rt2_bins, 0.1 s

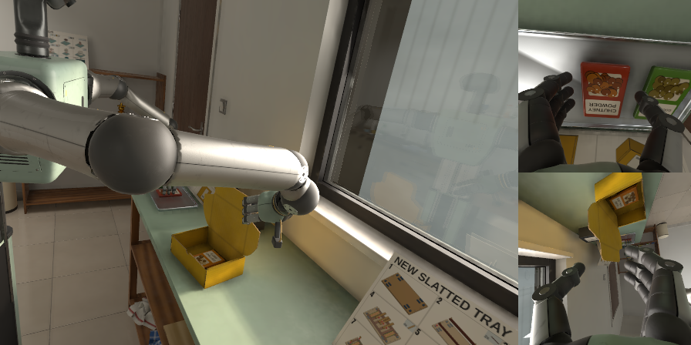R 613 -159 308, 0 82 -58, -100 1 1, 60, tips 0 -39 145, 23 38 147, 0 38 147, -23 38 147. L 381 643 43, 1 0 -100, -24 97 -1, 94, tips 0 56 145, 23 -55 146, 0 -55 146, -23 -55 147. Base. Camera 344 -882 669, 30 90 -31, 95 -27 15

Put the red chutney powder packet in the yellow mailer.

0 128 128 128 128 128 128 133 128 128 128 128 128 128 128 128 128 128 128 128 128 127 124 128 128 128 86 128 126 128 128 130 128 128 130 128 128 130 128 128 128 128
